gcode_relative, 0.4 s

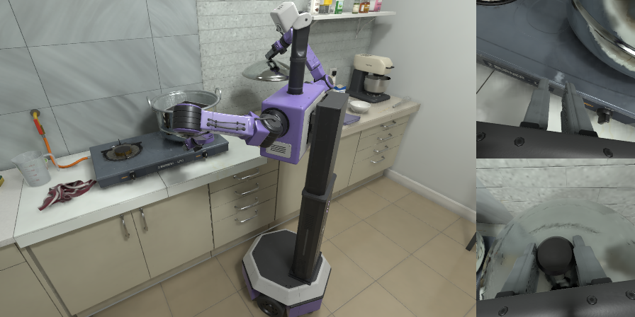R 403 -560 478, 74 -19 -65, -25 -97 0, 45. L 538 156 138, 76 -24 -60, -29 -96 3, 20. Base. Camera -274 1063 779, 42 -75 -52, -87 -49 -1

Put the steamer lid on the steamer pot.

T1 G91 G1 X50.4 Y80.4 Z1.9 A0.0 B0.0 C5.6 S34.9
